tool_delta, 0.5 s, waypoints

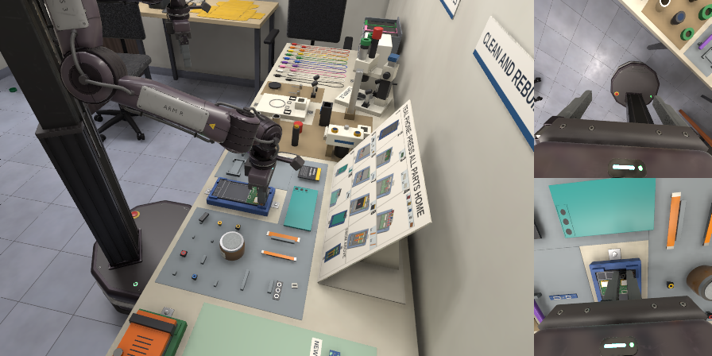R 2 614 595, 0 100 0, -24 0 -97, 12. L -265 415 1050, 0 100 0, 31 0 -95, 110. Base. Camera 652, 1 68 74, 100 -2 0

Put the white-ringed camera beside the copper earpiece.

R500500495500500500500 L500500500500500500500 B500500500
